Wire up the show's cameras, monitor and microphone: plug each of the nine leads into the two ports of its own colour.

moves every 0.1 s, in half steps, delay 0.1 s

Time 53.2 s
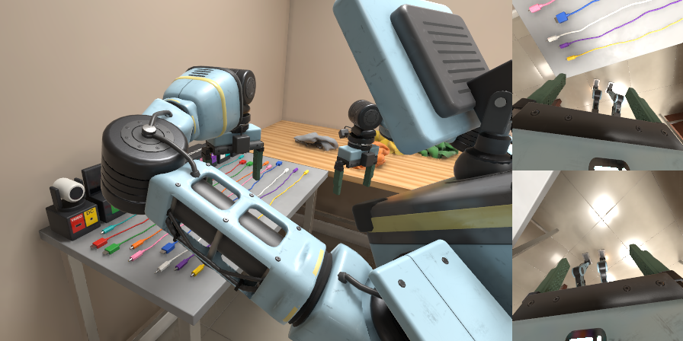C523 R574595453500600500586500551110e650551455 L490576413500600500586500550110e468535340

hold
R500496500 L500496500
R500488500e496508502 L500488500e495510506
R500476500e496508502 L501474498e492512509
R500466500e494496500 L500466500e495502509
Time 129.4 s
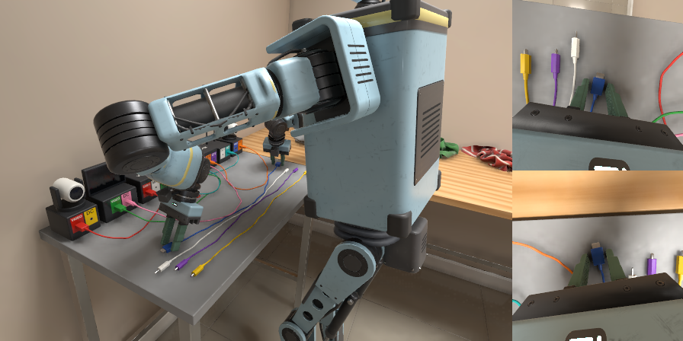C523 R529624573513591540595500469030e588545574 L449626417474591467421500562031e453536370

hold
hold
hold
hold
R500488500 L500488500500502500500
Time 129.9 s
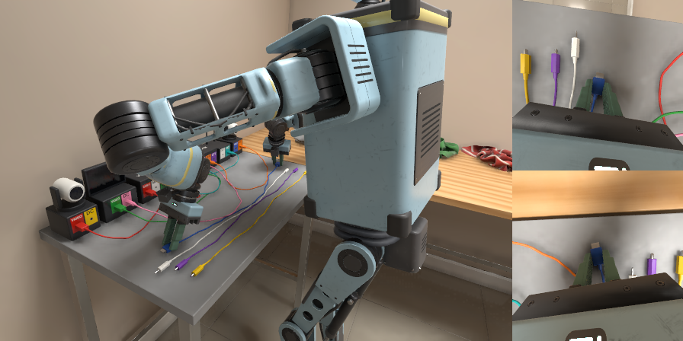C523 R529624573513591540595500469019e588545574 L449626417474591467421500562020e453536370

R498476501500496500500e501482506 L500474504500506500500
R491466505500486500500e503474510 L498456517500516500500
R486462508500476500500e506472511 L498444533500526500500
R479464512500468500500 L497442549500532500500
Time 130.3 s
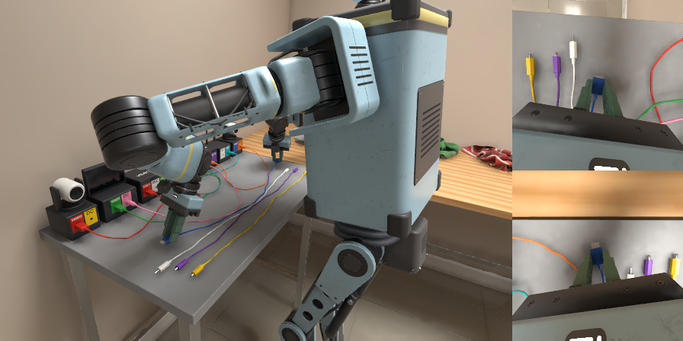C523 R527618573509591541598500479019e589540576 L449618420471591470429500570020e452533370

R474466514500464500500 L498448563500536500500
R472470515500464500500 L496466575498538501500
R469470515500462500500 L495482587498538501500
R469474515500462500500 L496492591500540500500e480500568
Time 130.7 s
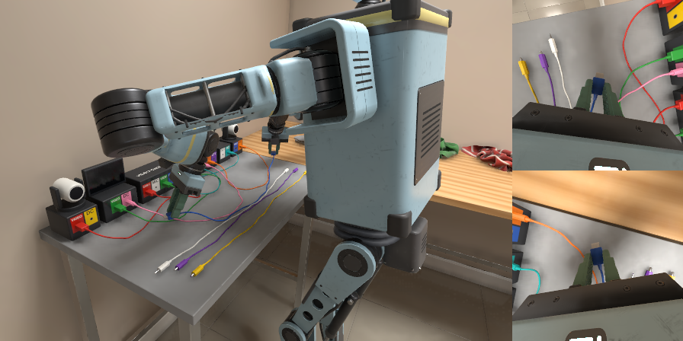C523 R521611577498591542600500506019e591536578 L448610436463590479451500587020e449532379

R468480517500462500500 L496498591500540500500e485498568
R467488518500462500500 L496498591500538500500e488500566
R462492518501464502500 L496498591502538499500e492500564
R462498518500464500500 L496500591502538499500
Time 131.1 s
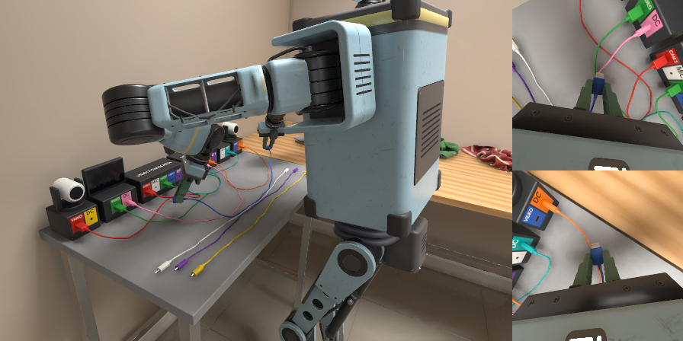C523 R514608580486591540594500533019e591533579 L447609456459591490478501597020e446532394

R460496519500462500500 L496498591500540500500
R459494520501462502500e494486501 L496496593500540500500
R460498519501462502500 L498496592500538500500
R463498520500464500500 L497498591500538500500
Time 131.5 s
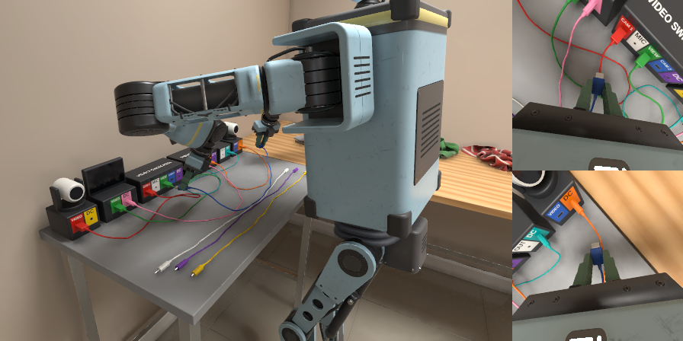C523 R505607585475590535581500558019e590531579 L446609476458591502507501600020e446532407

R462502518500464500500 L496502589502540499500e505494554
R456512520501462502500 L489512579503540501500
R454526521501462502500 L479524566501538502500
R453536519500466500500 L471536548500534500500
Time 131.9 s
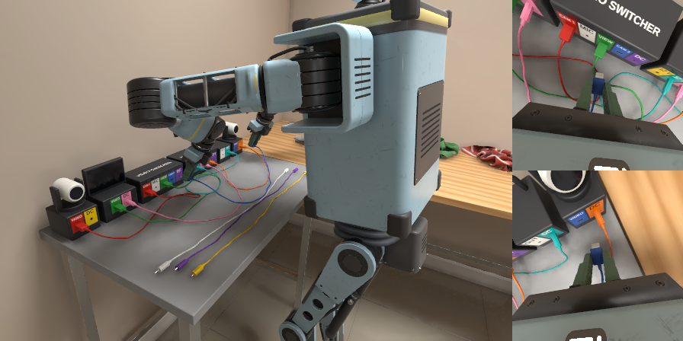C523 R497610589467591527562500578019e586532578 L444612493460590514535501594020e447532417

R455534518502472499500 L466536534502530499500
R467524514503482501500 L474528519502520499500
R482512508501490502500 L483514511500508500500
R493504504 L493504504
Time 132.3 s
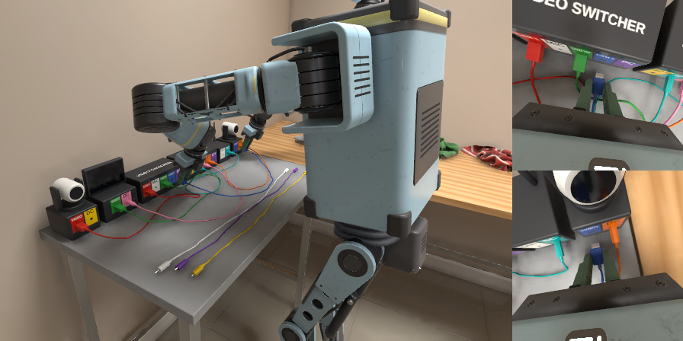C523 R489616592463590522550499587019e580535575 L438618498463591520549501587020e448535418

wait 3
L500500500
hold
R500500500
hold
hold
